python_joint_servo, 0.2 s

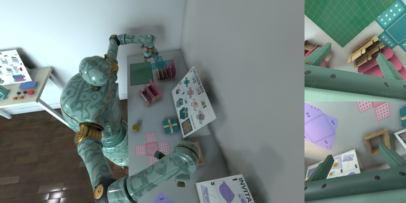R joints 133 51 -96 78 -131 143 152, 554 -363 1080, 0 0 -100, 0 100 0, 110. L joints 77 100 -57 111 140 -111 2, 381 490 921, 1 -13 -99, 73 68 -8, 110. Torso joints 202. Base. Camera 493 -461 1727, -9 56 -82, 100 5 -7
right.servo_j([2.330, 0.891, -1.667, 1.355, -2.295, 2.490, 2.659])
right.gripper.move(0.110)
left.servo_j([1.339, 1.746, -0.990, 1.946, 2.438, -1.939, 0.041])
left.gripper.move(0.110)
torso.move(0.202)
base.move(0.000, 0.000, 0.000)

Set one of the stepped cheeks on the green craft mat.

right.servo_j([2.335, 0.891, -1.669, 1.355, -2.296, 2.494, 2.657])
left.servo_j([1.458, 1.626, -1.121, 1.938, 2.345, -1.966, -0.135])
torso.move(0.201)
